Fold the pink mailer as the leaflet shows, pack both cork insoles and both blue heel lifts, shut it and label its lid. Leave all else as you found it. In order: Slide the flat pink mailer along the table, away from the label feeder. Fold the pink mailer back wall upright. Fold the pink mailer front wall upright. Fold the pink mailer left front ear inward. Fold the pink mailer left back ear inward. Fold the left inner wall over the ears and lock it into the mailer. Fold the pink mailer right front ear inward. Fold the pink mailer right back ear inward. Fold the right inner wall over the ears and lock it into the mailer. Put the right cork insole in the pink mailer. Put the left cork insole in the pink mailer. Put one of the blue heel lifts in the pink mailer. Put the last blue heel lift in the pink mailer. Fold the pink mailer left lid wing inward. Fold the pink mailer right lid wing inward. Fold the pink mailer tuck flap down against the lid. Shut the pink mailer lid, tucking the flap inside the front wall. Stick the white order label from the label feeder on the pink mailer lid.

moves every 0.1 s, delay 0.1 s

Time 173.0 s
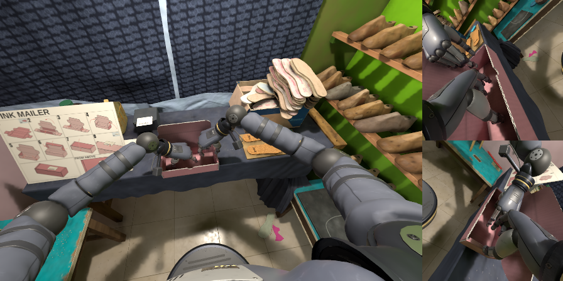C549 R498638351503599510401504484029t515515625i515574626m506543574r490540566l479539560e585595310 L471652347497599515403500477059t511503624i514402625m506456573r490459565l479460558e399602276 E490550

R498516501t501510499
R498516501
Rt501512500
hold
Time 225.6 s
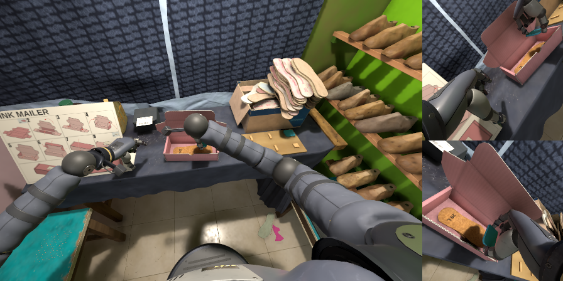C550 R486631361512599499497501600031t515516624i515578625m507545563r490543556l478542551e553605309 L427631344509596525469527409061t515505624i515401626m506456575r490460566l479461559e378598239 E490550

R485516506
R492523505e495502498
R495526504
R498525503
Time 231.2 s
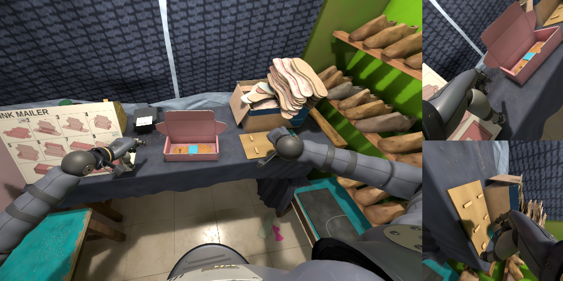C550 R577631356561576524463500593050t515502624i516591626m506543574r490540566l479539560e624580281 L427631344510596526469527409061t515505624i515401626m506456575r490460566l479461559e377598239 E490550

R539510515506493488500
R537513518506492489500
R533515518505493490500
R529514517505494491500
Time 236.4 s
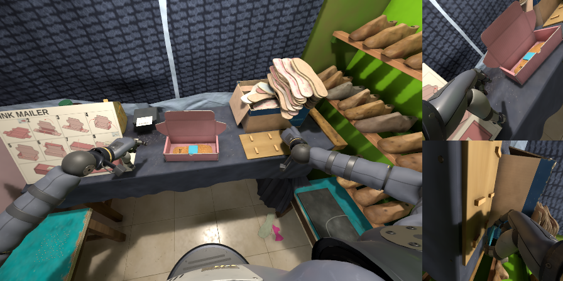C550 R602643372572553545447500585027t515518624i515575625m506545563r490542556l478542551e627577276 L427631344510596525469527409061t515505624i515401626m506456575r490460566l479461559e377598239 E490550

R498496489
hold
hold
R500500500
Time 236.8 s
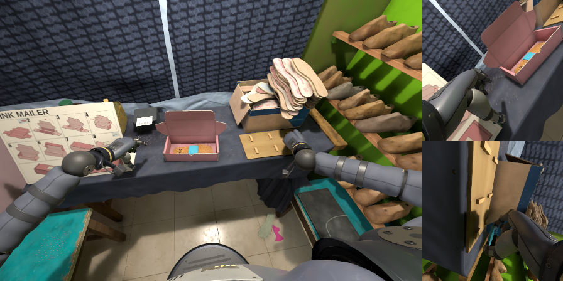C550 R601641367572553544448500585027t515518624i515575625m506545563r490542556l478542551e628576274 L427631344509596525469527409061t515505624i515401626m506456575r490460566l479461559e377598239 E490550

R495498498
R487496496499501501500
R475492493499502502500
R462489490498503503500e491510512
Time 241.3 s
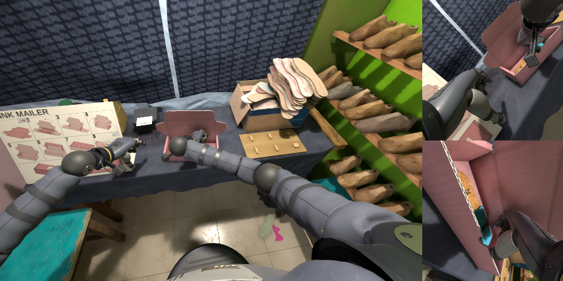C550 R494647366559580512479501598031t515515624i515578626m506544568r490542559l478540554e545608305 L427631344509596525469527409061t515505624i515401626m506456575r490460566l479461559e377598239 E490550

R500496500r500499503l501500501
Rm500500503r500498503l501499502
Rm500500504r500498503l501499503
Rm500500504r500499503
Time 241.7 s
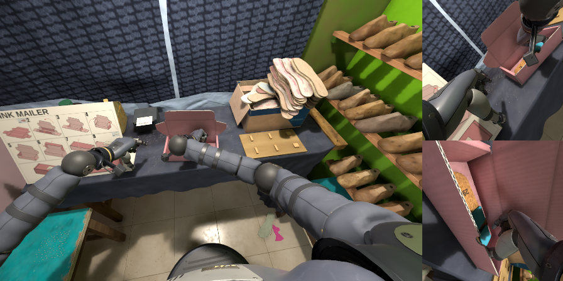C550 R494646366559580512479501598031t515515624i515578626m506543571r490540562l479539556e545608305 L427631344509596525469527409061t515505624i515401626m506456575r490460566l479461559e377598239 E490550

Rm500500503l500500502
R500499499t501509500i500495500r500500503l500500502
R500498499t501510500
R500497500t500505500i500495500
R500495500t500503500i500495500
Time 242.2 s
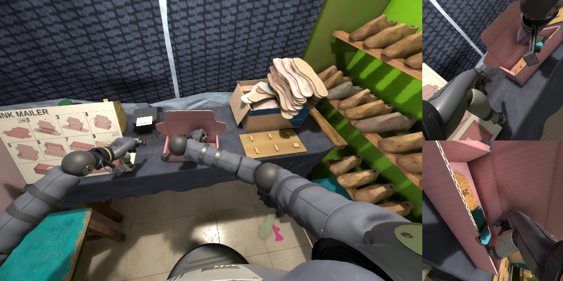C550 R494646366559580512479501598023t515521624i515575626m506543574r490540566l479539559e545608305 L427631344509596525469527409061t515505624i515401626m506456575r490460566l479461559e377598239 E490550

R500492500t500499500i500499500
R501487500t500504499i500495499m500500499r500501499
R500483499t500502500i500497500m500500501r500501500
R500481498t500502500i500496500m500501500
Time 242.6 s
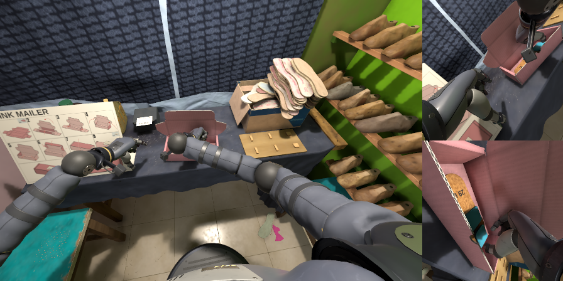C550 R494641366559580512479500598018t515524624i515570625m506543573r490540566l479539559e545607306 L427631344509596525469527409061t515505624i515401626m506456575r490460566l479461559e377598239 E490550

R502481496499500504500t500506499i500493499m500500498r500500498l500501498
R505482493498500510500t500501500i500498500m500501500r500499500l500500501
R508484491497501515500i500501500m500500501r500500501l500500501
R509488490496501517500
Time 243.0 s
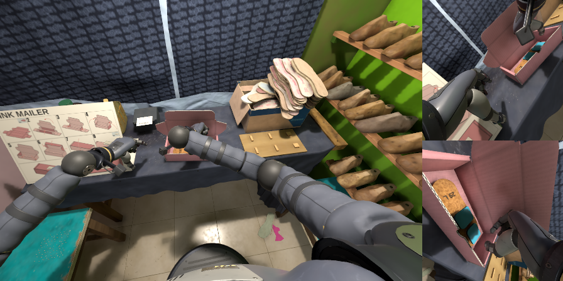C550 R495634363551586511479500598012t515528624i516565625m507544573r490540565l479539559e551608306 L427631344510596525469527409061t515505624i515401626m506456575r490460566l479461559e377598239 E490550

R507492492497500513500
R503496496499500506500e510501499
Rt500499500
R499500501499500500500
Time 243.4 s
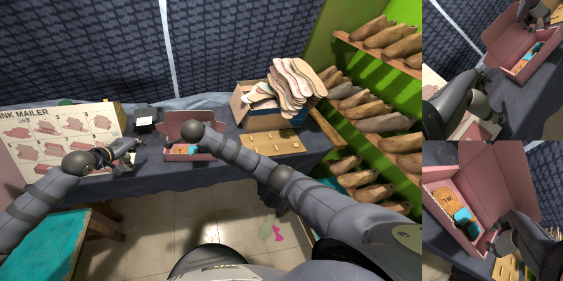C550 R496631361537593508479500598015t515526624i516568625m506544574r490540566l478539560e556609305 L427631344509596525469527409061t515505624i515401626m506456575r490460566l479461559e377598239 E490550

hold
R500500500
R500500498500501502500t500499500i500501500 L501499501500499501500
R500500496500501504500 L501499504499498502500
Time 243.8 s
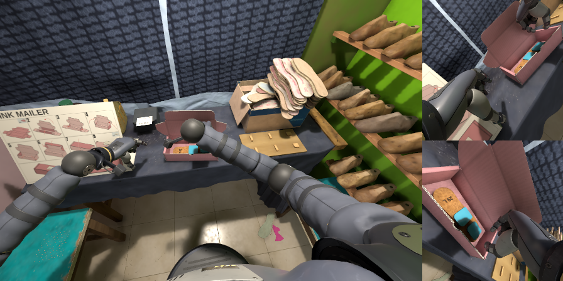C550 R496631361537593507480501598016t515525624i516568625m506544574r490540566l478539560e555609305 L427631344509596525469527409061t515505624i515401626m506456575r490460566l479461559e377598239 E490550

R500500493499502508500i499501500 L501498508498497503500
R500501490497504513500 L502497512497496505500
R500502488497505517500 L503496515496495506500
R500502487497506520500 L503496518495494507500
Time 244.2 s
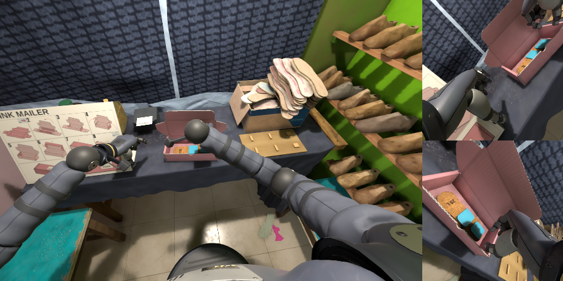C550 R495632357522597503484500599017t515525624i515569625m507544574r490540566l478539560e559613300 L428630348503597522472522407061t515505624i515401626m506456575r490460566l479461559e381601247 E490550

R500502488497506520500 L502496520494494507500
R501502492498505519500 L503496520493494508500
R502503495498505518500 L503495520494494508500
R503504498499505517500 L503495518495494506500
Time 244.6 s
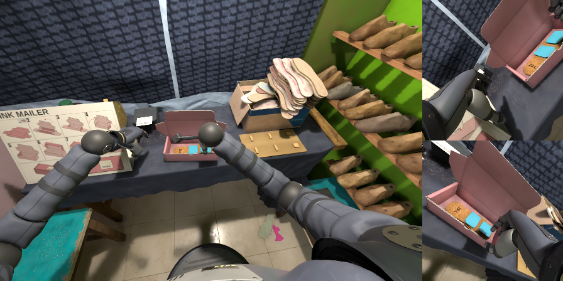C550 R494633353494600499492500600017t515524624i515569625m507544574r490540566l478539560e564620291 L428629356490599513479511403061t515505624i515401626m506456575r490460566l479461559e388602261 E490550

R502504499499505516500 L502497514496495505500
R502504500499504513500 L501498509497497504500
R501503500500502508500 L501499505
L500499502
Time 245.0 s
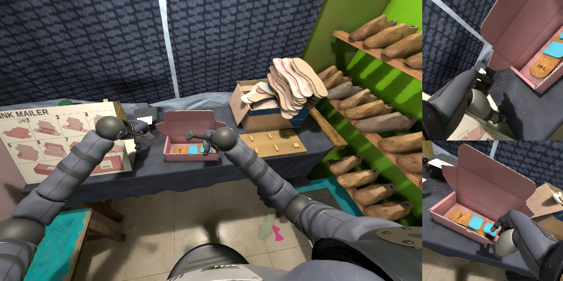C550 R494634353473596499498501600017t515524624i515569625m507544574r490540566l478539560e567623284 L429628361483598507484504401061t515505624i515401626m506456575r490460566l479461559e392601268 E490550

R500500500500500501500 L500499501500500500500
hold
L500500500
R499504500t500504500i500495500
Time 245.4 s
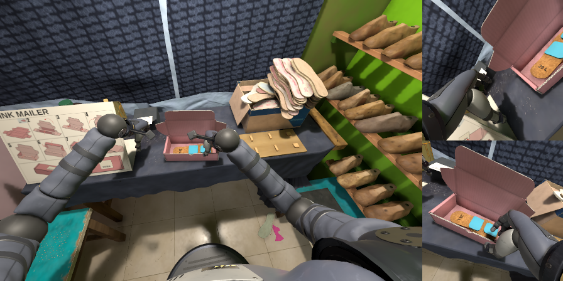C550 R494634353471596499498500600017t515524624i515569625m507544574r490540566l478539560e568623284 L429627361483598507484504401061t515505624i515401626m506456575r490460566l479461559e392601268 E490550

R497512500e501501498
R495519500t500504500i500495500e501502495
R495521500t500504500i501495500e499503494
R496516500i501495500e498503495
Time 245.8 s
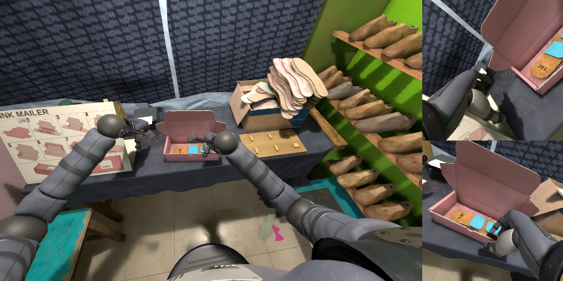C550 R493639353471596499498501600011t515528624i515564625m507544574r490540566l478539560e568624283 L429627361483598507484504401061t515505624i515401626m506456575r490460566l479461559e392601268 E490550

R498507500t500503500i501495500e499501498
R499501500t500503500i500495500 L500500504499500500500
R500500500t500504500i500495500 L501499512
Ri500495500 L502499518498502499500
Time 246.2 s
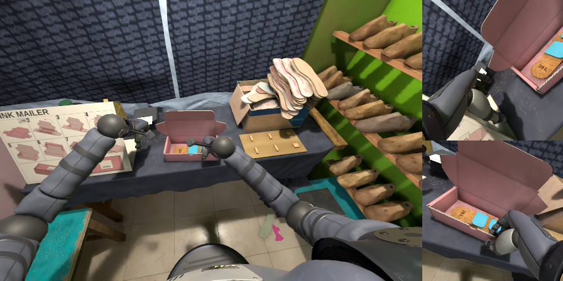C550 R492643353471596499498500600005t515532624i516559626m507544574r490540566l478539560e568624282 L429628362483598506484503401061t515505624i515401626m506456575r490460566l479461559e393601268 E490550

Rt500504500i501495500 L503499521497503498500
Rt500504500i501495499 L507498518497504496500
Rt500504500 L513498512496506494500
R500502500t499504500i500498500 L516499506496507492500
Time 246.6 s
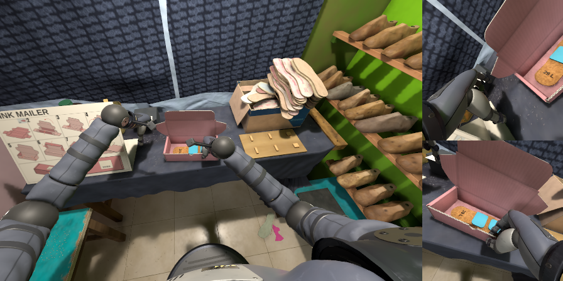C550 R492643353471596499498500600000t515536624i517552625m506544574r490540566l478539560e568624282 L431627370488599502479499402061t515505624i515401626m506456575r490460566l479461559e398598277 E490550

R500506500t501513495i502486494m500500499r500500498l500500499 L517500504496507491500
R500509500t503527487i505472485m500500497r500500497l501500497 L513501495496505492500
R500510500t506537478i509463474 L507500482498502494500
R500511499i508465476m500500497r500500497 L505501473499500493500
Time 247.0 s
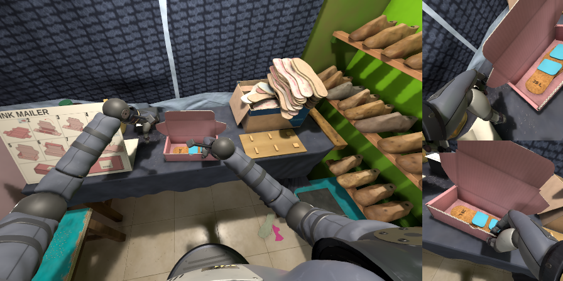C550 R492645353470596500498500600000t516538624i517550625m507544572r490540564l479539558e568625281 L438627369499600497471497404061t515505624i515401626m506456575r490460566l479461559e398599277 E490550

Rt505537479m500500497r500500497l501500497 L508503473500500490500
Rm500500497 L514505479502499488500i500501500m500501499
Rm500500497r500500497 L522507486504498486500
Rm500500497r500500497l500500498 L527507494506496486500
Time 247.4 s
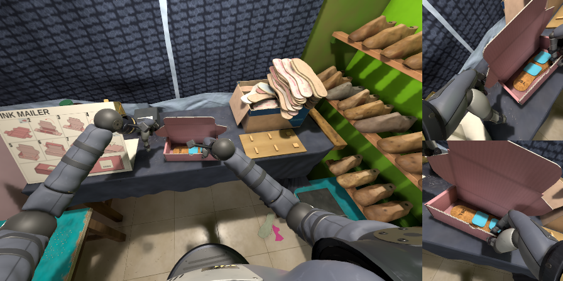C550 R492645354470596500498499600000t516538623i517549624m507544569r491540561l479539555e568625281 L443628360514599499472503404061t515505624i513400625m506456574r490460566l479461559e395605267 E490550

L529507502508494487500i503501500
Rm500500497r499501497l500500498 L527506509509493489500i504501500
L522506513509493492500
Rm500500497l500501499 L514504515508494494500i503498500
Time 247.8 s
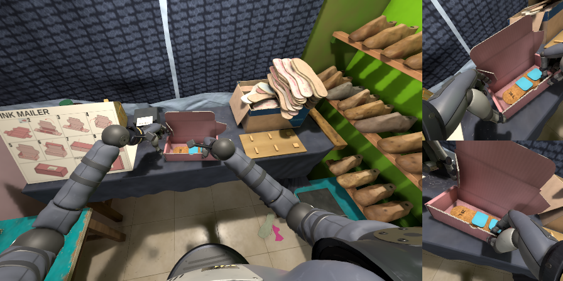C550 R492645354470595500498499600000t516539623i517549624m507544566r491540559l479539553e568625281 L453630360529595511482517403059t515505624i514405626m506457574r490460566l479461559e400611263 E490550

L507504514505495496500i502496500
Rm500501498r500501499l500501499 L503503512503497498500
L501502509502498499500i501495499
L501502507i500495499
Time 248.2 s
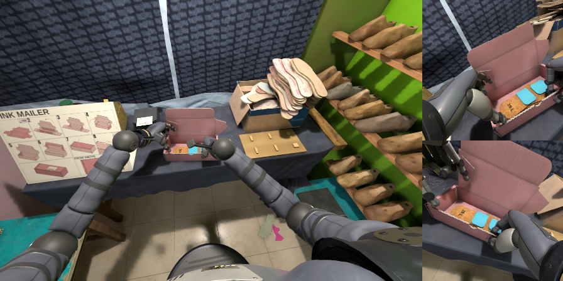C550 R492645354470595500498499600000t516539623i517549624m507544563r490541557l478540552e568625281 L457631366534591522491526404059t515505624i516405626m506457574r490460566l479461559e405615262 E490550

Rr500501499l500501499 Li500493498
Li500492498
L500501503i500492498
L499500499498501501500i500491498
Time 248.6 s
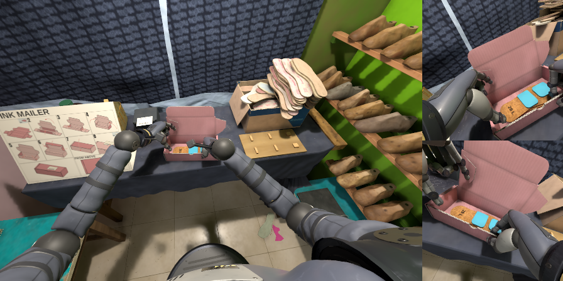C550 R492645354470595500498499600000t516539623i517549624m507545563r490542556l478541551e568625282 L457631367535591523492527404059t515505624i516405626m506457574r490460566l479461559e406615263 E490550

L496499492496502503500
L492497486494503506500i499492498
L489496483492504508500
L483497487492505509500
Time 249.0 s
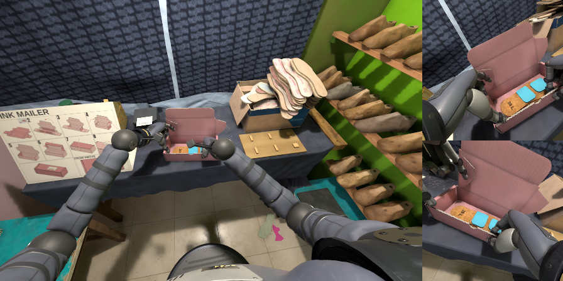C550 R492645354470595500498499600000t516539623i517549624m507545563r490542556l478541551e568625281 L455630362530594516487520403062t515505624i516398624m506457574r490460566l479461559e402613262 E490550

L476498494495506509500i499499500
L473499498497506508500i499500500
L475499500498506507500i500503501
L482500501499505505500i501505501
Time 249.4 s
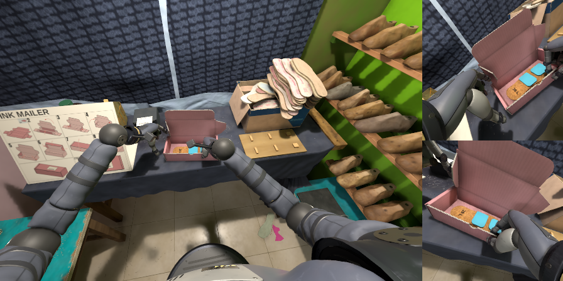C550 R492645354470595500498499600000t516539623i517549624m507545563r490542556l478541551e568625281 L445629359519598508478512403063t515505624i514397624m506457574r490460566l479461559e395607263 E490550

L491500501
Li500503501
hold
hold
